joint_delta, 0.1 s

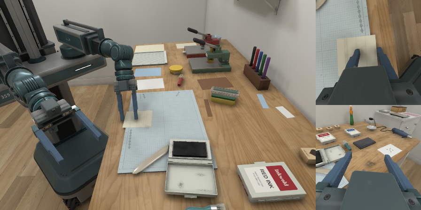R joints -1 31 64 0 -15 0, 775 -157 157, 96 2 -27, 2 -100 1, 80. L joints -1 22 52 21 -66 -52, 621 80 18, 40 -34 -85, -73 -68 -7, 41. Torso joints 481. Camera 1123 -237 467, -60 56 -57, 71 70 -6

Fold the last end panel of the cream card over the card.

L496501500487502503498
